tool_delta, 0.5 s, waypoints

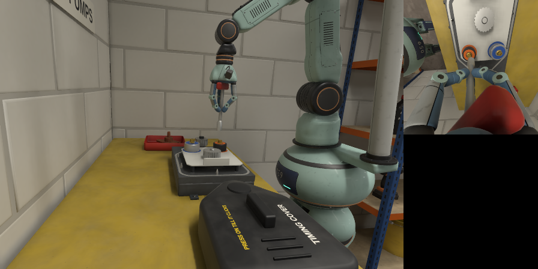R 72 71 809, 0 100 0, -91 0 41, 6, tips 0 -11 145, 9 5 145, -10 5 146. Base. Camera 1161, 1 21 98, 100 -5 0

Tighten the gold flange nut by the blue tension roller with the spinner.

R528542485500500380499t498517490i480490486m522486484 B500500500
